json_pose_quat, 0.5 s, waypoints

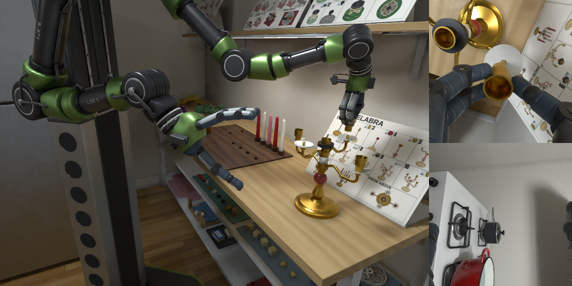R 437 -287 342, 97 -18 -14, 14 -2 99, 126, tips 0 -75 146, 12 74 147, -12 74 147. L 712 148 302, -4 -3 -100, 56 82 -5, 18, tips 0 17 144, 12 -17 146, -12 -17 146. Base. Camera 504 -754 535, -23 90 -36, 97 25 0
{"right": {"position": [0.437, -0.287, 0.342], "rotation": [0.505, 0.579, 0.483, 0.419], "gripper": 0.126, "thumb": [0.000, -0.075, 0.146], "index": [0.012, 0.074, 0.147], "middle": [-0.012, 0.074, 0.147]}, "left": {"position": [0.712, 0.148, 0.302], "rotation": [0.015, -0.296, -0.955, 0.023], "gripper": 0.018, "thumb": [0.000, 0.017, 0.144], "index": [0.012, -0.017, 0.146], "middle": [-0.012, -0.017, 0.146]}, "base": [0.000, 0.000, 0.000]}

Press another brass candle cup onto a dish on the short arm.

{"right": {"position": [0.437, -0.286, 0.342]}, "left": {"position": [0.712, 0.149, 0.299], "rotation": [0.010, -0.300, -0.954, 0.024], "gripper": 0.003, "thumb": [0.000, -0.003, 0.136], "index": [0.012, 0.002, 0.138], "middle": [-0.012, 0.002, 0.138]}}
